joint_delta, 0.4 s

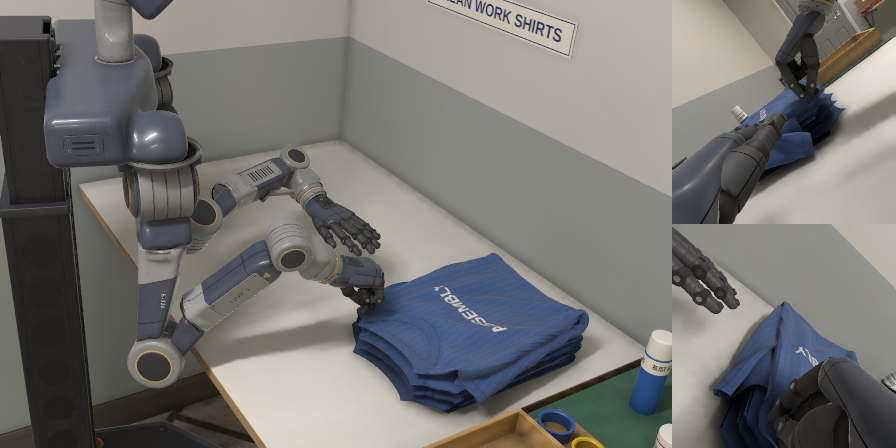R joints 84 7 -67 130 27 -82 -17, 430 -233 875, 26 5 -97, 95 19 26, 0, tips 15 53 121, 22 56 126, 5 39 120, -10 40 61, -20 39 55. L joints -69 54 98 103 11 -103 -95, 443 -26 845, 18 -44 -88, -33 82 -47, 29, tips 56 -104 75, 27 -141 100, 4 -154 102, -18 -145 97, -40 -123 85. Torso joints 509. Base. Camera -3 -1368 1692, 27 84 -47, 96 -27 7

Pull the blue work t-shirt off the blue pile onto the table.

R460543502504476488578537t500468503i501517500m501532506r500500505l500500504 L500500500500500500500499t500500500i500498497m500500500r500500500l500500500 B500500500
